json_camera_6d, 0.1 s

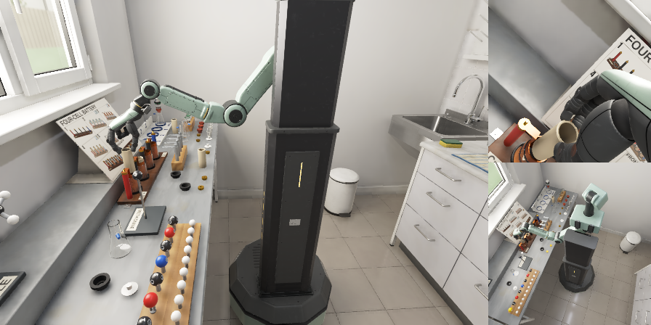R -479 -57 1045, -2 90 44, -97 9 -22, 32, tips 20 32 148, 31 82 150, 8 83 149, -13 51 68. Base. Camera 627, 1 -90 -44
{"arm": {"position": [-0.479, -0.057, 1.045], "rotation": [0.239, 0.427, -0.872, -0.971, 0.089, -0.223], "gripper": 0.032, "thumb": [0.020, 0.032, 0.148], "index": [0.031, 0.082, 0.150], "middle": [0.008, 0.083, 0.149], "ring": [-0.013, 0.051, 0.068]}, "base": [0.000, 0.000, 0.000]}

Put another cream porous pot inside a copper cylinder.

{"arm": {"position": [-0.479, -0.030, 1.058], "rotation": [0.239, 0.427, -0.872, -0.971, 0.087, -0.224], "gripper": 0.017, "thumb": [0.022, 0.049, 0.143], "index": [0.030, 0.072, 0.147], "middle": [0.008, 0.074, 0.146], "ring": [-0.013, 0.051, 0.068]}, "base": [0.000, 0.000, 0.001]}
